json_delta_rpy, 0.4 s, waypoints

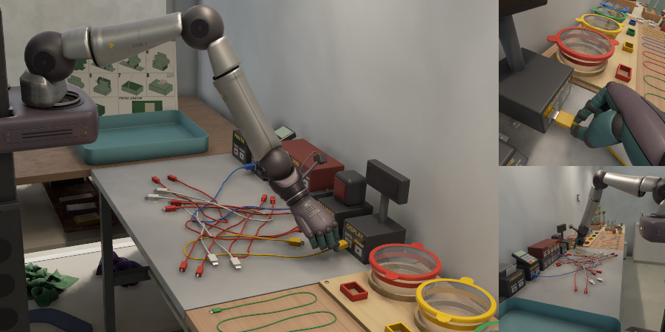R 612 -379 25, 42 3 -91, 6 -100 0, 0, tips 16 36 125, 19 52 126, 7 43 66, -10 40 59, -21 40 53. Base. Camera -225 -1654 799, 41 84 -36, 91 -42 4

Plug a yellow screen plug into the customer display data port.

{"arm": {"position": {"x": 5.9, "y": 8.3, "z": 5.4}, "rotation": {"roll": 0.0, "pitch": 1.8, "yaw": -8.6}, "thumb": {"thumb_x": 2.7, "thumb_y": 33.2, "thumb_z": -14.0}, "index": {"index_x": 3.3, "index_y": -31.3, "index_z": -16.9}, "middle": {"middle_x": 0.0, "middle_y": 1.0, "middle_z": -2.9}, "ring": {"ring_x": -1.0, "ring_y": 1.5, "ring_z": -2.0}, "little": {"little_x": -0.2, "little_y": 1.6, "little_z": -2.1}}}
